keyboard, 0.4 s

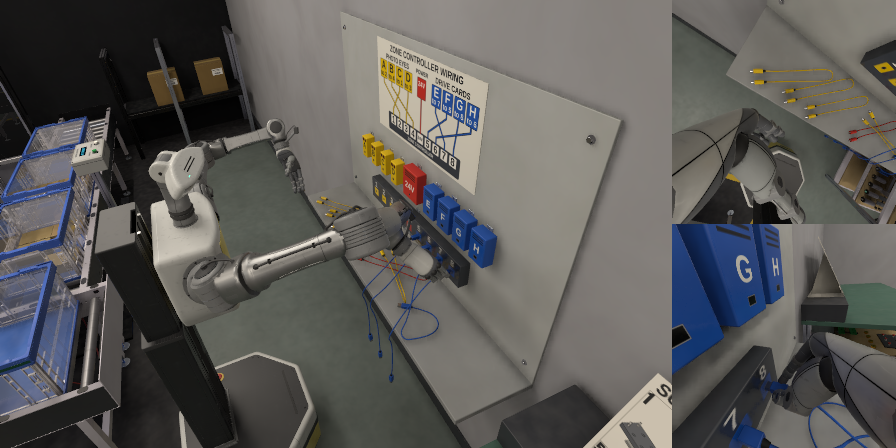R 242 917 923, 59 77 24, 41 -2 -91, 2, tips 17 38 134, 17 63 135, 7 49 67, -11 47 60. L -250 866 1448, 11 38 -92, -24 -89 -40, 104, tips 9 10 133, 25 -112 135, 6 -113 135, -11 -113 131. Base. Camera 1856, -6 60 80, 100 10 0

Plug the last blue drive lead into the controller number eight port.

R> d3 w1 i2 e1 x2 thumb 1 5 -3 index 1 -5 -3
